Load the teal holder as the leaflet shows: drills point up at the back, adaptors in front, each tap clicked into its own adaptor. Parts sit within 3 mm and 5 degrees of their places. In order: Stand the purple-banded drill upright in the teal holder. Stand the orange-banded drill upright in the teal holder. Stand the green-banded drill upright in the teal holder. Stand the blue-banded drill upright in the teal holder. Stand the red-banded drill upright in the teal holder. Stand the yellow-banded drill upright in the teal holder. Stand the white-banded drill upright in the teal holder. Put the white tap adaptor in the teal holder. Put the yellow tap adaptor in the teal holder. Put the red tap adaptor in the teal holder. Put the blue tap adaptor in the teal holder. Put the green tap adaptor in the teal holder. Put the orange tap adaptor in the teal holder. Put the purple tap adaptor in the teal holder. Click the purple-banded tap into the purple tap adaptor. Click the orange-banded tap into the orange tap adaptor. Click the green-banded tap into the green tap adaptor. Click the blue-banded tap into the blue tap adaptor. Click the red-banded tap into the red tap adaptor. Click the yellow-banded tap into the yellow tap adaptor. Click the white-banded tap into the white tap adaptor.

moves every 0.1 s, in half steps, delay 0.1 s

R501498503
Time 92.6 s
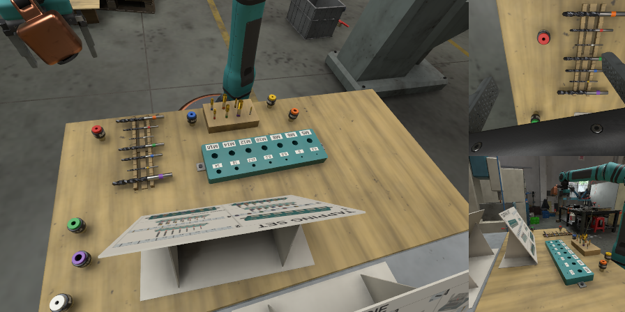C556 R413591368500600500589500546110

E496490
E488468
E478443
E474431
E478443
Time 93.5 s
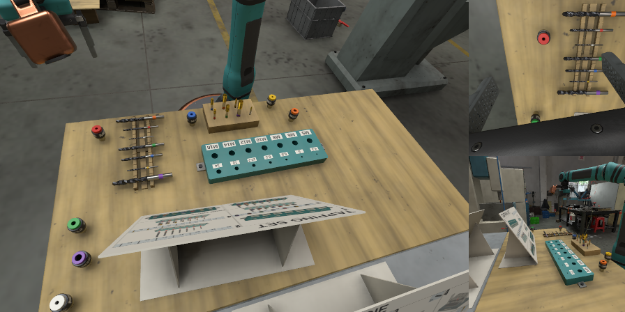C556 R413591368500600500589500546110

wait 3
E507508
E525528
E552558
E582592
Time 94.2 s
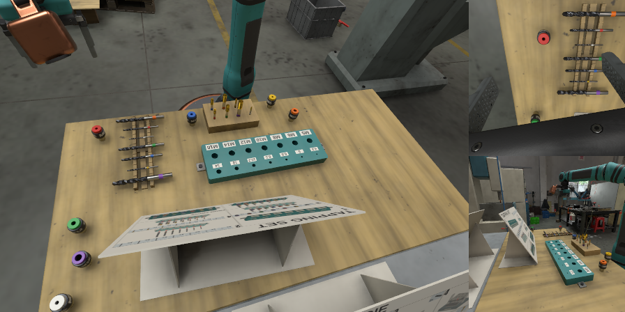C556 R413591368500600500589500546110

E608621
E627643
E638656
E640658
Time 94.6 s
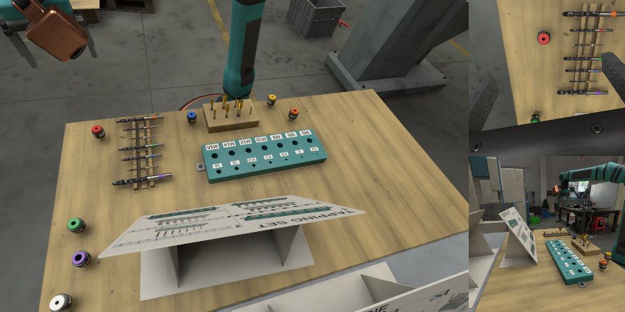C556 R413591368500600500589500546110

E632649
E615630
E590602
E559567
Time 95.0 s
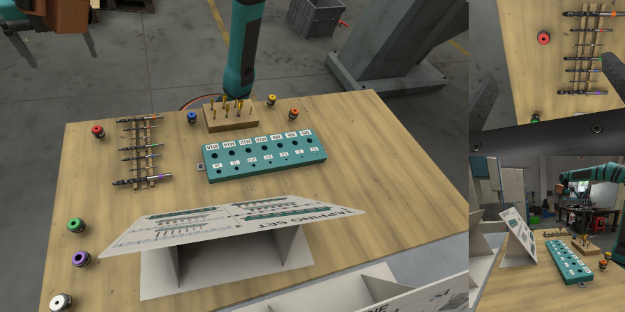C556 R413591368500600500589500546110

hold
hold
hold
hold
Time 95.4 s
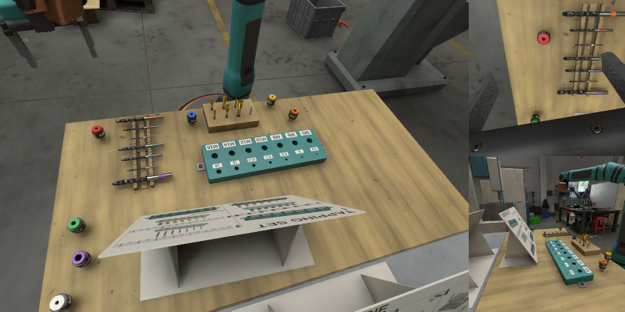C556 R413591368500600500589500546110

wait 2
R502496501500502500460
R509494496502510501460
R516496486505522503460
R531512472509540504460
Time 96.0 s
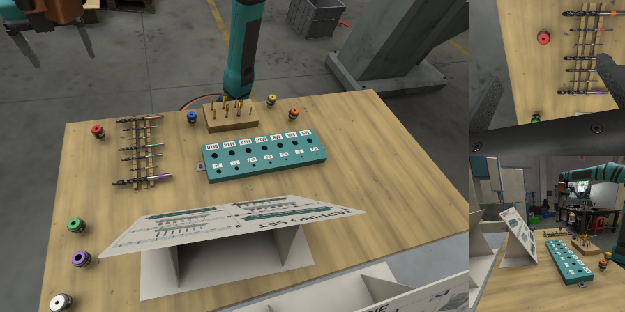C556 R413591368500600500589500545089

R541534460515556506460
R548554452518566504477
R552564448518572503500
R555568449518572501500
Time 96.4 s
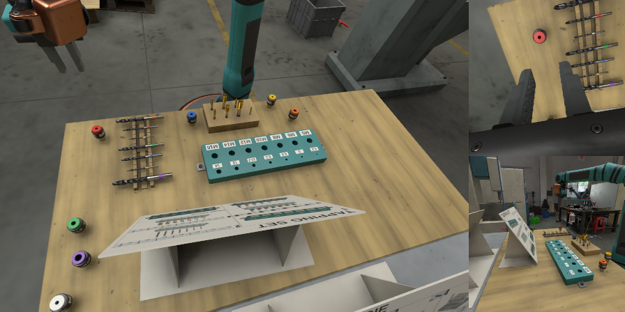C556 R418595363499600507598500521027

R557568449520574500500
R558570447520574498500
R559572446518574496500
R560572444517572492500
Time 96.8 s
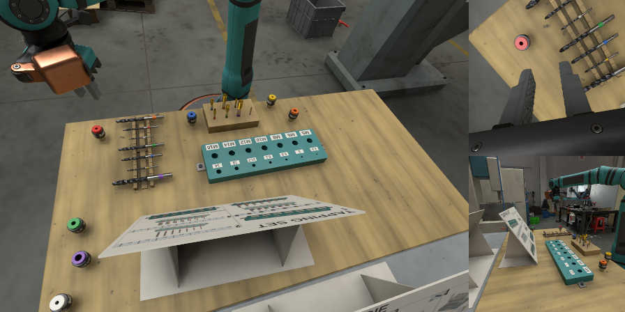C556 R427605354503598518598500483027

R561570445517572492500
R562570445515572490500
R562570444516574488500
R562572442514574486500
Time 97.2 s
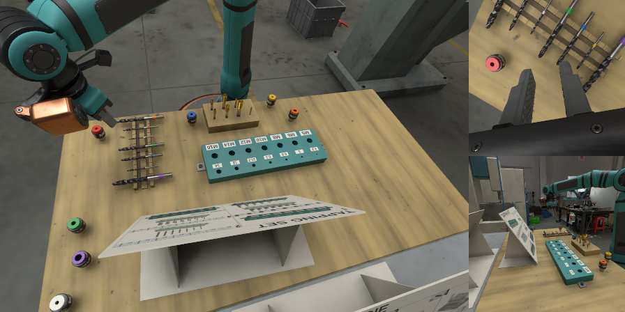C556 R436617345515596524585500447027

R561572442512572486500
R559570442510570485500
R558570441510568483500
R554570445507566484500
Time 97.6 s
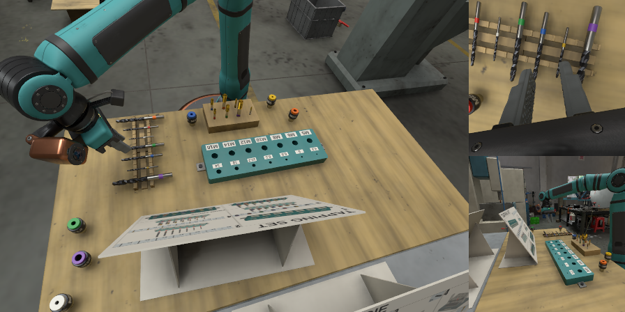C556 R444627337529593523562500421027

R550572450506560484500
R535568464503544489500
R521560481
R509542492
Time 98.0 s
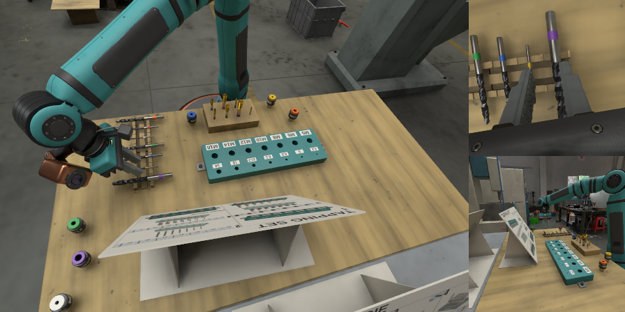C556 R453640328544589514530500404027

hold
hold
hold
R500498503
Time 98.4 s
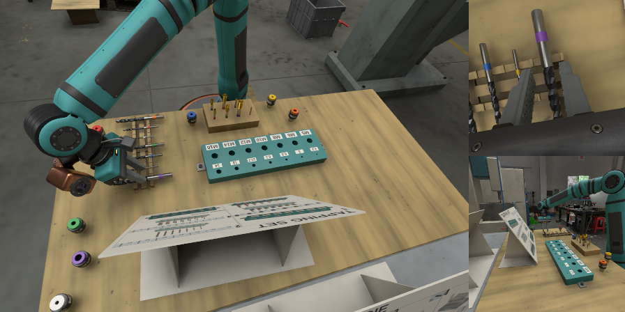C556 R454645326546588512525500403027

hold
hold
hold
R500496503
R501494506
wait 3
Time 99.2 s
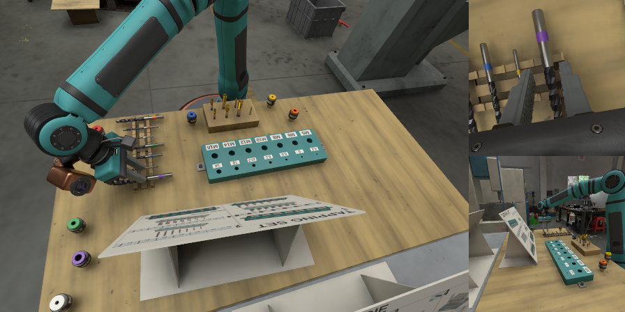C556 R454645327545588512525500403027

hold
R502516501
R500532500
R500544500
R500542500
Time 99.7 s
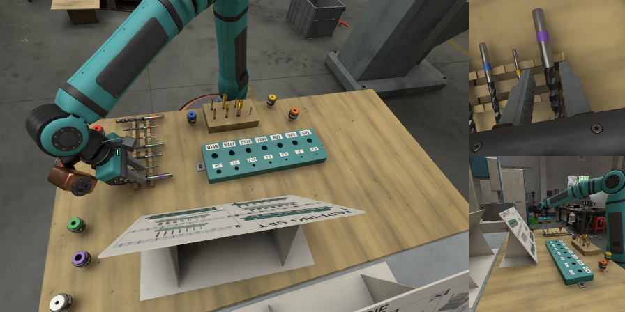C556 R454647327545588512525500403027

R500530503
hold
hold
R500500503499500502473
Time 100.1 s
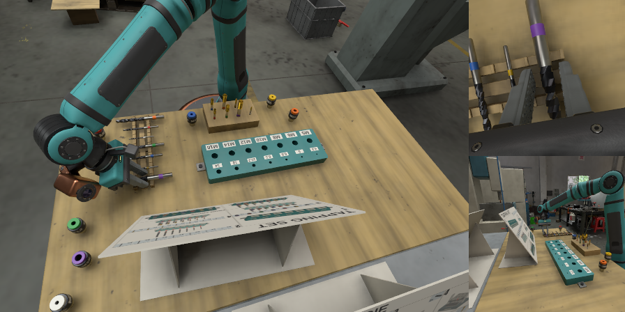C556 R454652327546588512525500403027

hold
hold
R502496501500500500500
hold
hold
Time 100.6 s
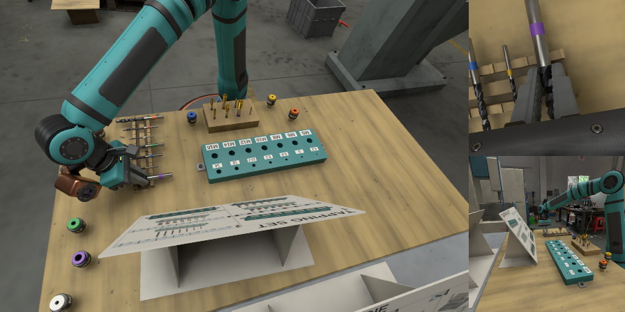C556 R453653327545589512525500403012

hold
R500478503
R503458502499500502500
R515444493496504517500
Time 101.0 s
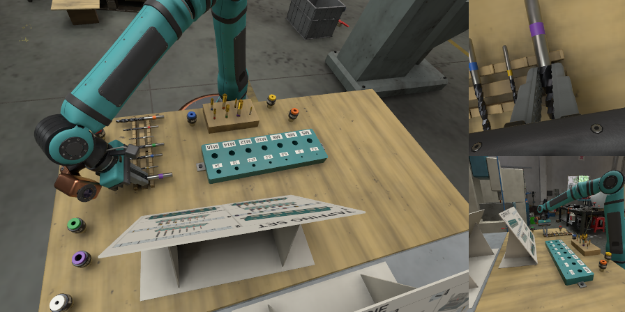C556 R454652327545588512525500403012

R530440482491506533500
R544442470488510551500
R555446464487512560500
R560450462485512566500
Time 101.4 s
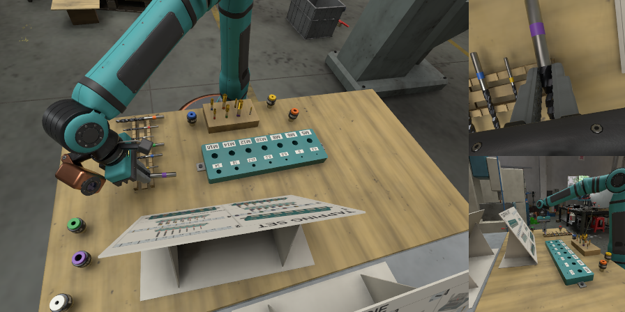C556 R458644324530595507522501402012

R562452464485512569500
R566450473485512571500
R568450484487514573500
R573450497489514571500
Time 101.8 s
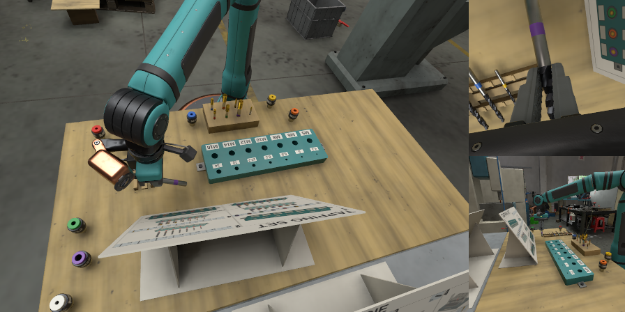C556 R467637318494600500515501401012

R578448509491514572500
R582446523491512572500
R586444536493512572500
R591442549495512572500
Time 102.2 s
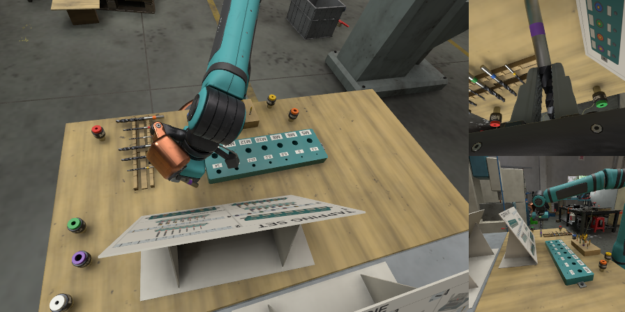C556 R477630319461592498508501400012

R593444559497514572500
R596448565498514571500
R593458566499514568500
R579488557499512558500
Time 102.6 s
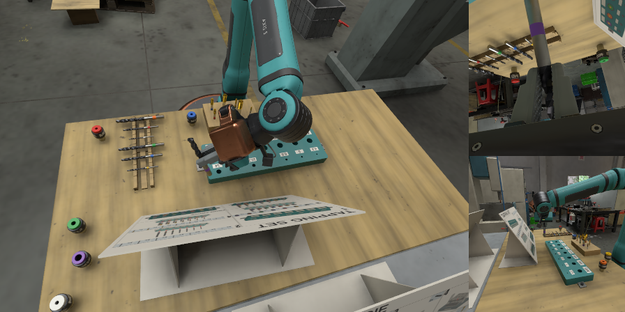C556 R493621328426567500501500400012

R562522545502510545500
R540544530502506528500
R520552516
R506540509
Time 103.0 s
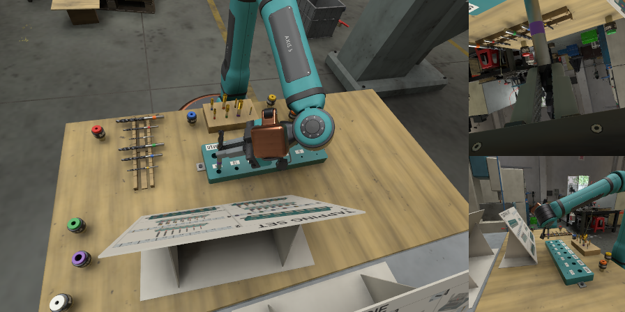C556 R503624334412548503496500400012

R501522504500502502500
hold
hold
hold
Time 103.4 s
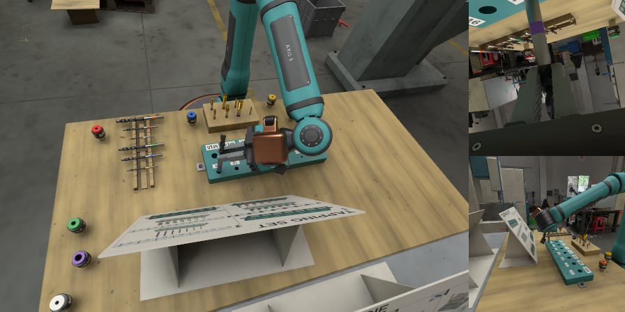C556 R503628335412546504496500400012

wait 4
R499498502
hold
hold
R498498500
R498500500
R498504500
R499508502
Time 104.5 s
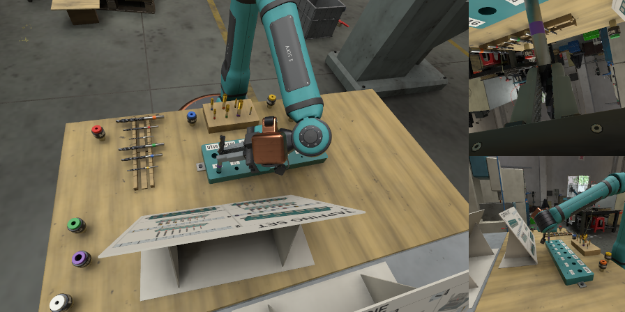C556 R503628335412546504495500400012

R500512502
R500512502
R500514502
R499514502
